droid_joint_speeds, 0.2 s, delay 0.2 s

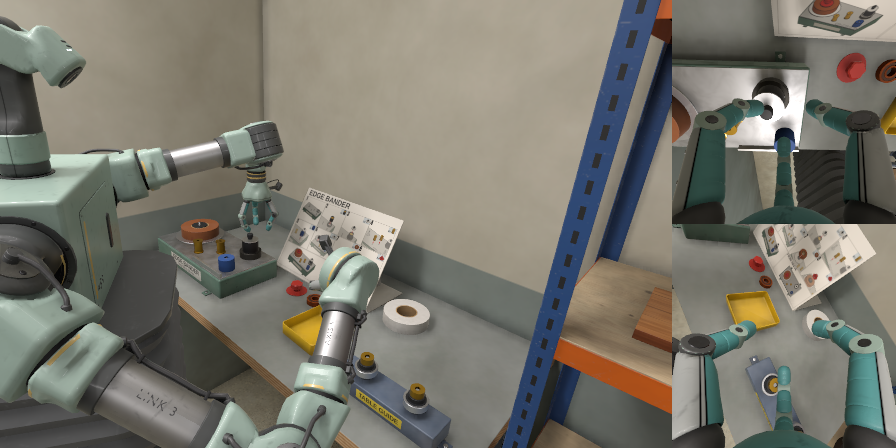R joints 54 25 -48 106 -130 77 -123, 538 39 1042, 25 78 -57, 95 -30 0, 72, tips 0 -44 147, 38 22 147, -38 22 147. L joints 103 9 107 88 -79 -85 83, 411 572 986, 0 1 -100, 88 -48 -1, 55, tips 0 37 147, 30 -17 147, -30 -18 147. Torso joints 411. Base. Camera 286 -676 1486, 28 89 -36, 96 -28 5

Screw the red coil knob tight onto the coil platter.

[0.00, 0.00, 0.00, 0.00, 0.00, 0.00, 0.00, 0.50, 0.000, 0.000, 0.000, 0.000, 0.000, 0.000, 0.000, 0.000, 0.000, -0.25, -0.22, 0.22, -0.19, 0.10, 0.18, 0.40, 0.80, 0.000, -0.022, -0.004, -0.028, 0.012, -0.009, 0.026, 0.014, -0.009, 0.000, 0.000, 0.000, 0.00]
